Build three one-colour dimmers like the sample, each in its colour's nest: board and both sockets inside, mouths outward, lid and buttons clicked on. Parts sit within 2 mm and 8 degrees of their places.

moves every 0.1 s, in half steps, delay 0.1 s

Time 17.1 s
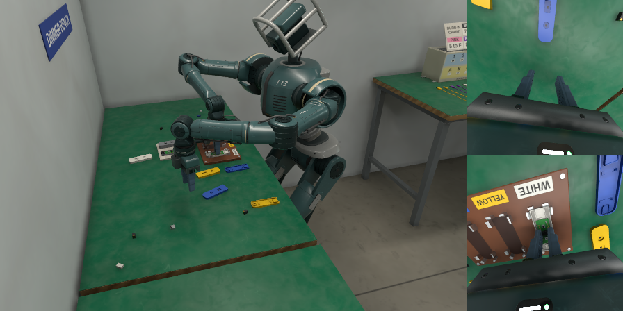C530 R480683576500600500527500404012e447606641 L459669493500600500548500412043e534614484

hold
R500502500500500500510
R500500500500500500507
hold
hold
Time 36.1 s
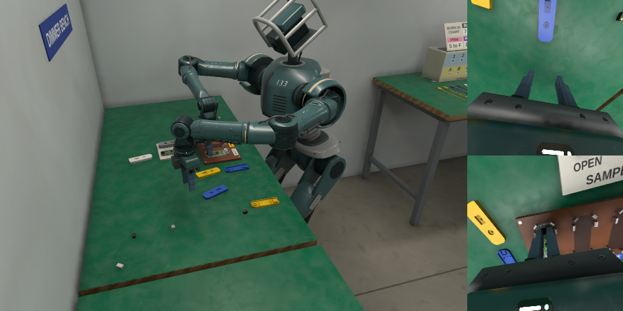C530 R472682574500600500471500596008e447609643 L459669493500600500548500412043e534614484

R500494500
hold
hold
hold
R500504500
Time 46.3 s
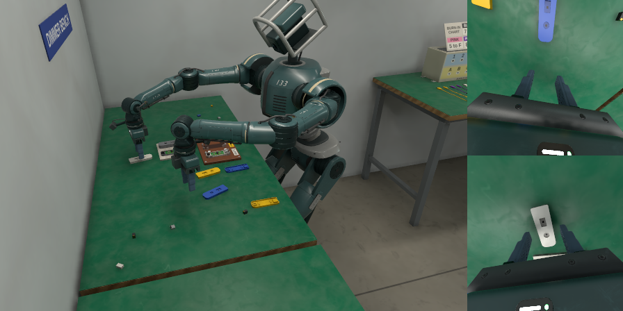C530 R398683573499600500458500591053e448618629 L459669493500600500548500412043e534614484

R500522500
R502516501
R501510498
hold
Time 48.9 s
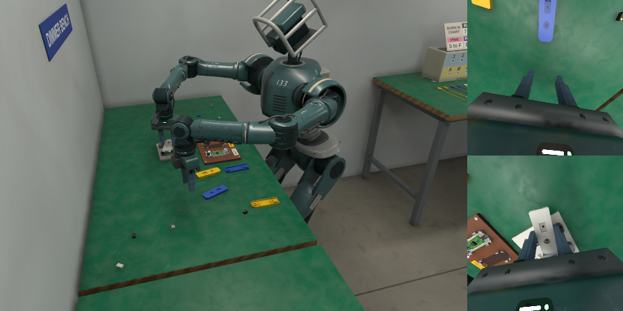C530 R432673574499600500400499492034e446610648 L459669493500600500548500412043e534614484

R597502504501404498500
R599502505501402498500e501496504
R597502504501402498500e501492496
R595502503502404499500
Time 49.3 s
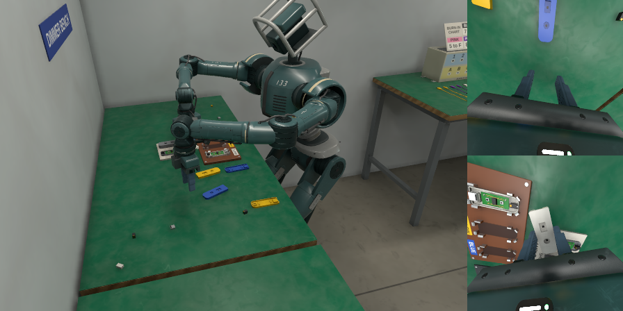C530 R453673575500600500432500427034e447610650 L459669493500600500548500412043e534614484

R597504504502404499500
R593514503500406500500
R583524502500412500500
R556528502501434498500
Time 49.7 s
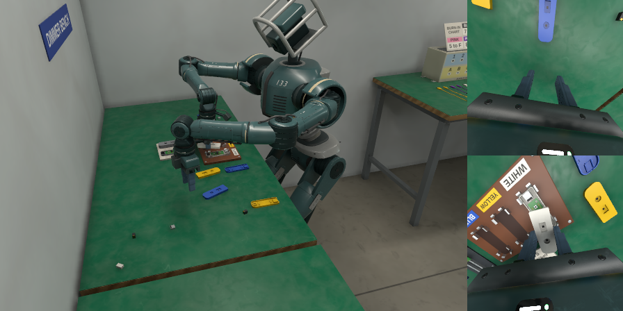C530 R474675576499600500498500400034e446610647 L459669493500600500548500412043e534614484

R531526501501456498500
R512516502500480500500
hold
R500500500500500500500
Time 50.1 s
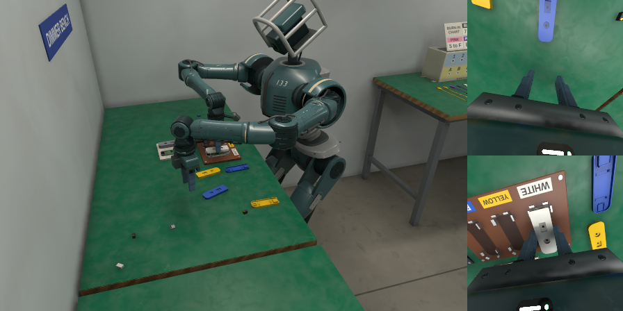C530 R480679576500600500526500403034e446613643 L459669493500600500548500412043e534614484

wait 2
R500504500
R500510500
R500512500
R501510498
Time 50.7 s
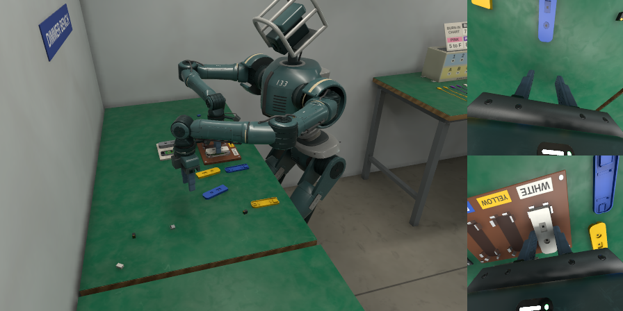C530 R480681576500600500526500403034e446614643 L459669493500600500548500412043e534614484

R501508498
R500508500
R500512500
R499516502e501502498
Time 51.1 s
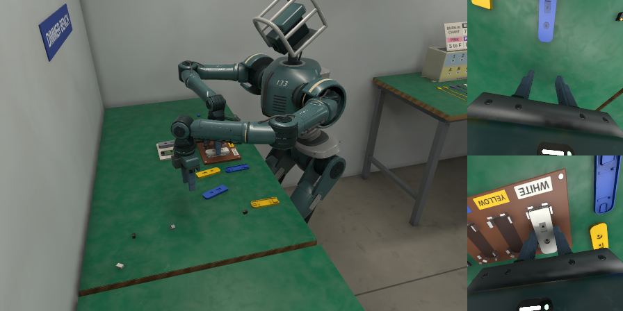C530 R480681576499600499526500403034e446614643 L459669493500600500548500412043e534614484

R499520502
R500518500
hold
hold
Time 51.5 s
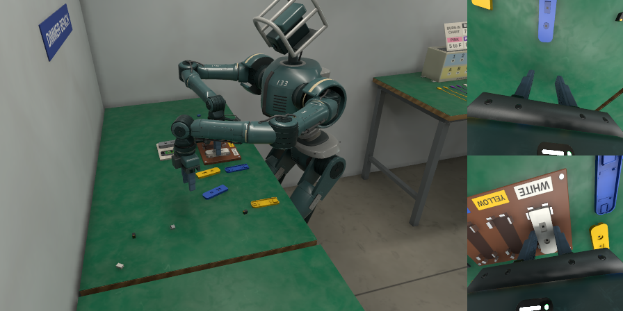C530 R480682576500600499526499403034e446614643 L460669494500600500548500412043e534614484

R500520500
R500522500
hold
hold
hold
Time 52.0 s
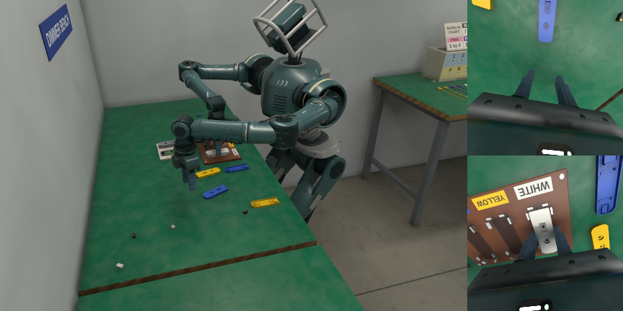C530 R480683576499600499526500403034e446614643 L460669494500600500548500412043e534614484

R500512500
R500504500501500498510
R500502500
hold
R500502500
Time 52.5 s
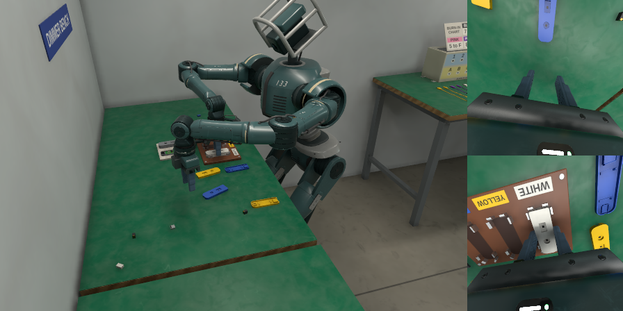C530 R480682576500600500526500403034e446614643 L459669493500600500548500412043e534614484

hold
hold
hold
hold
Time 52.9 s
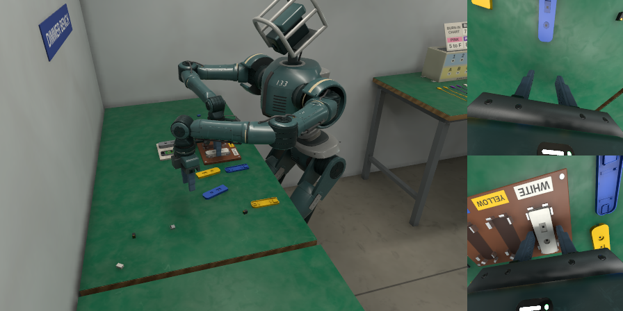C530 R480683576500600500526500403044e446614643 L459669493500600500548500412043e534614484

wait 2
R499480502
R493462508500504500491
R473456536500520500500
R451458565500540500500
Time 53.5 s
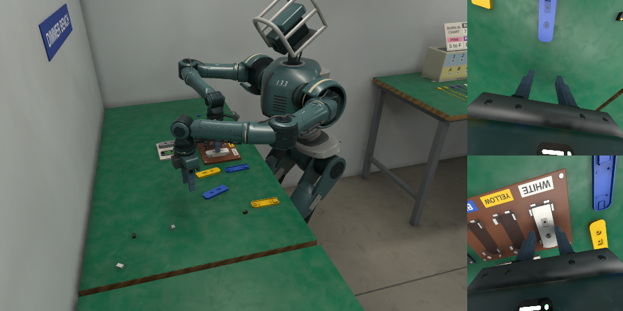C530 R479677578500600500523500403034e446612644 L459669493500600500548500412043e534614484

R434474589500562500500
R429492598500578500500e526500623
R429500604500586500500e539502622
R433502605500586500500
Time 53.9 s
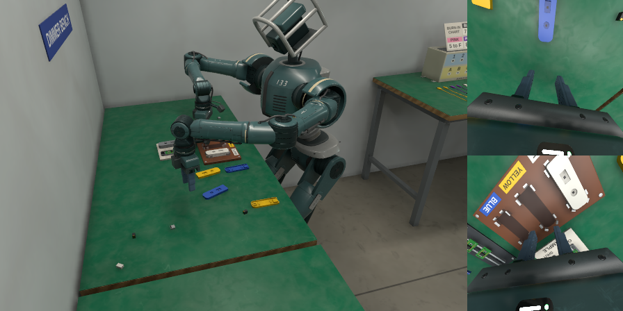C530 R464672597500600499473499404035e450610668 L459669493500600500548500412043e534614484

R434502608500588500500
R438500609502586501500
R440500611502586499500
R442500610500586500500
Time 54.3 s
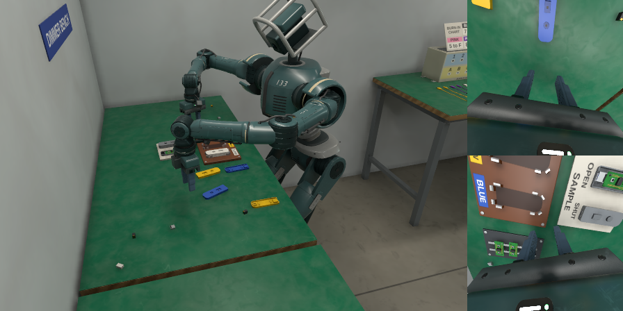C530 R450673622500600500419500442035e462614693 L459669493500600500548500412043e534614484

R447502614500586500500
R451502615502586501500
R450500617502586501500
R455502616502586501500
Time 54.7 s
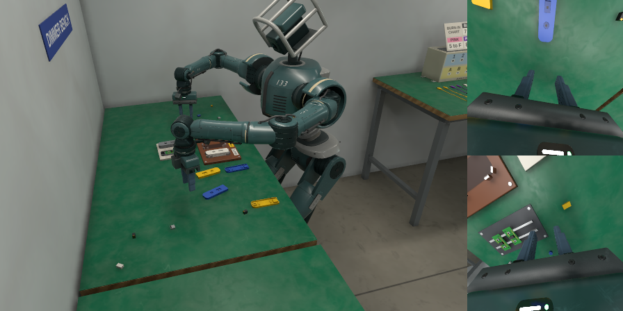C530 R438673647500600499400500505035e478618709 L459669493500600500548500412043e534614484

R461516609500584500500
R467530597500578500500
R479536563502558501500e522510511
R490536533502538501500
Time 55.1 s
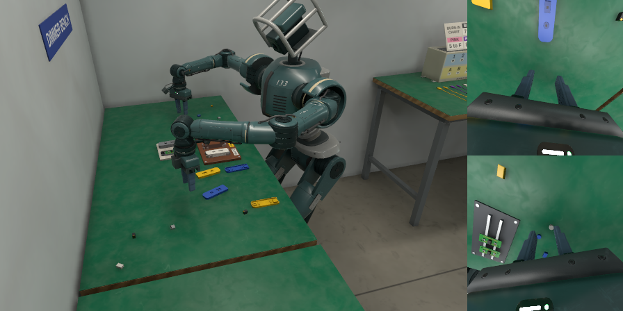C530 R430677669501600499421501561035e489620715 L459669493500600500548500412043e534614484

R495522511502520501500
hold
R501502498
hold
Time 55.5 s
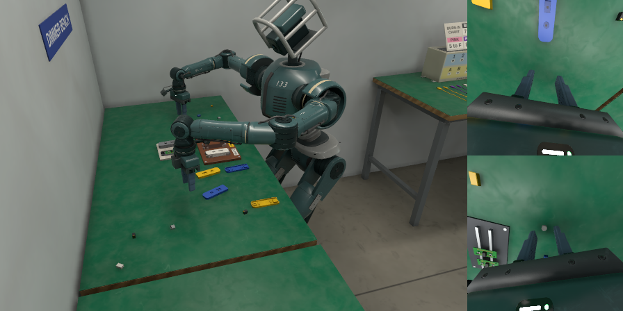C530 R429681672500600500430500571035e490621716 L459669493500600500548500412043e534614484

hold
hold
R501510498500498500487
R501520498
R501522498
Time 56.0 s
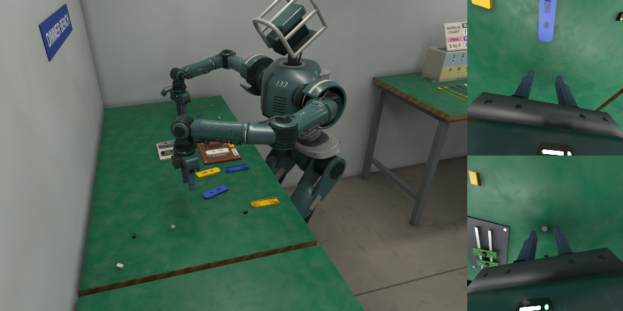C530 R430682671500600500429500571029e490621716 L459669493500600500548500412043e534614484

R500518500
R500512500
R500508500
R500504500
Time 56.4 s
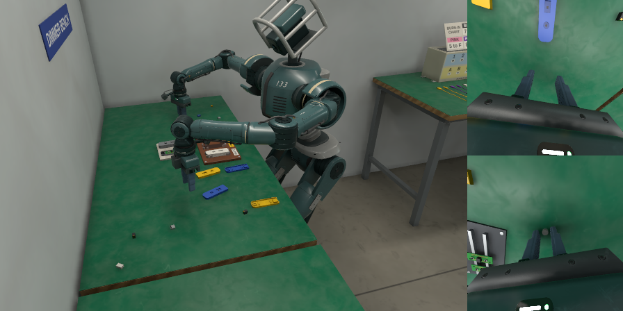C530 R430686671500600500429500570022e490621716 L459669493500600500548500412043e534614484

R500502500
R500500500499500502486
hold
hold
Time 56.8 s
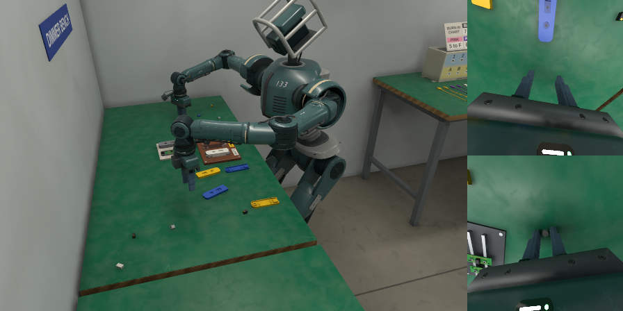C530 R430687671500600500429500570016e490621716 L459669493500600500548500412043e534614484

hold
hold
R500500500500500500496
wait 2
R501482498
R503460490500498500500
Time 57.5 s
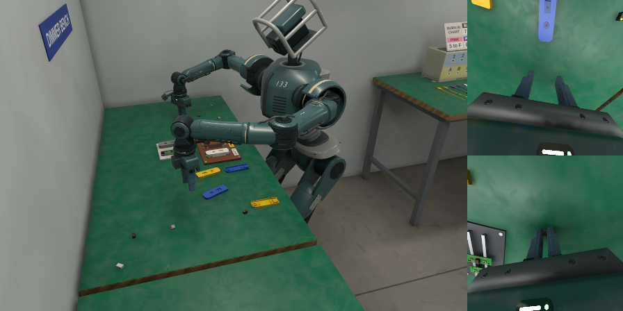C530 R430686671500600500429500570011e490621716 L459669493500600500548500412043e534614484

R512440466501488498500
R522432440501476498500
R531454411500466500500
R540484393500460500500
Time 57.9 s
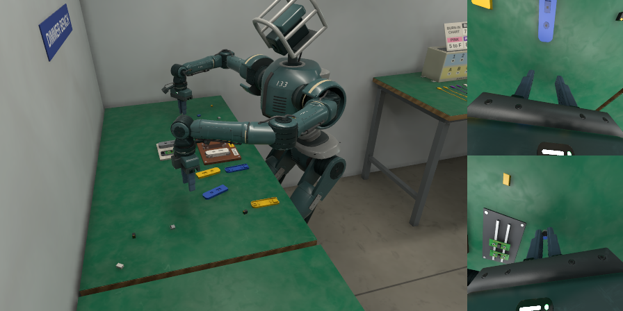C530 R433673661499600500421500561011e488620715 L459669493500600500548500412043e534614484

R545500384501458498500e441484461
R548502383498458499500e435478453 Le499494502
R550502383498458499500e434478443
R551500386500456500500e428482433
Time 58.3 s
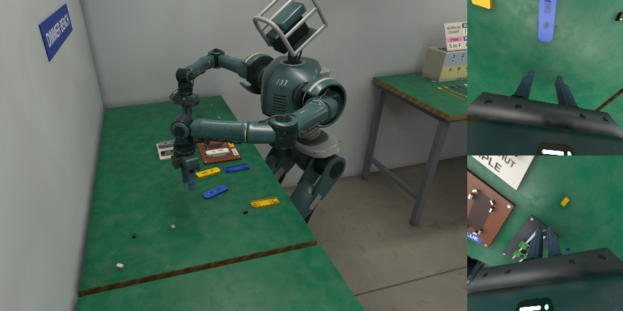C530 R443673636500600500406500533011e476617707 L459669493501600500548500412043e534614484

R553500386500456500500e428478420
R554500389498458499500
R557498388498458499500
R559500388499458498500
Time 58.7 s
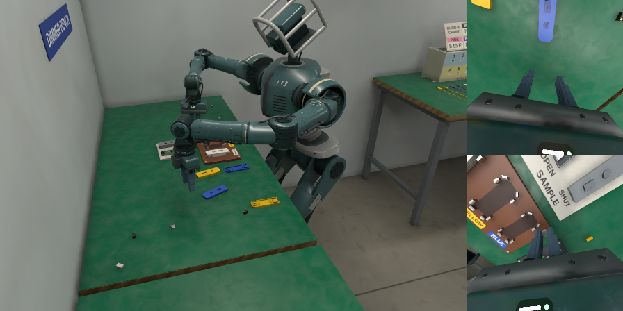C530 R455673612500600500400500500011e460612689 L459669493500600500548500412043e534614484

R560500391498458499500
R561502393498458499500e463486378
R561504395500458500500e474490371
R558508405500462500500e486496381
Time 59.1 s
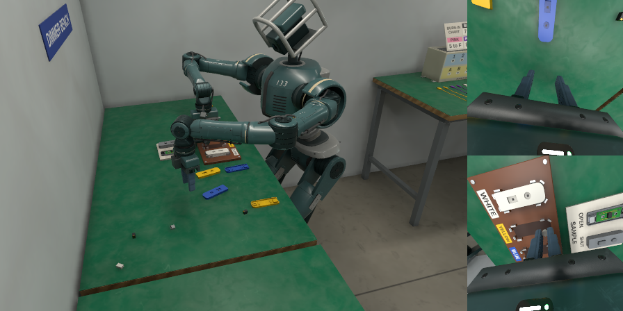C530 R469673588500600501405500468011e448610663 L459669493500600500548500412043e534614484

R541520433498470499500
R520528468498482499500
R505520489498492499500
R501508496
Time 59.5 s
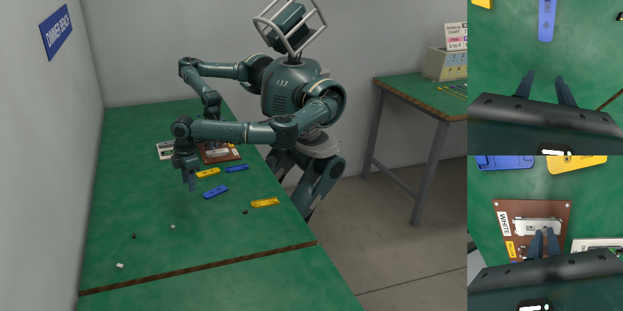C530 R476677575500600500413500450011e446611644 L459669493500600500548500412043e534614484

hold
hold
hold
hold
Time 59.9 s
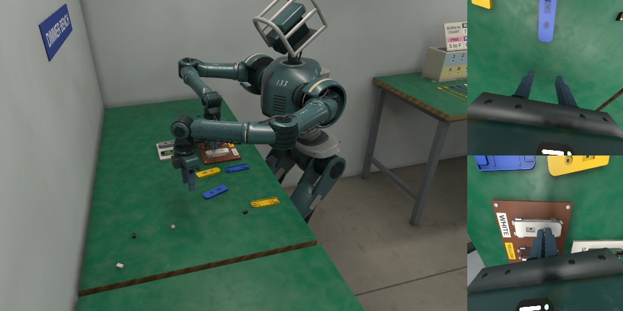C530 R476678575500600500413500450003e446611644 L459669493500600500548500412043e534614484

hold
R502494501
R502490501500498500500
R504488501500486500500
R506490502500472500525
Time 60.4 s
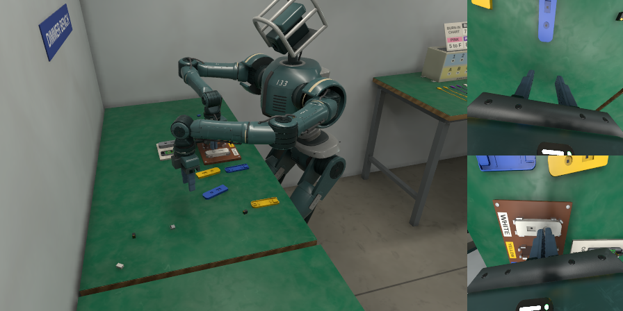C530 R477677575500600500414500450003e446611644 L459669493500600500548500412043e534614484

R505494504500446500500
R501498502502422501500
R500502500502410501500
R501502498502404501500
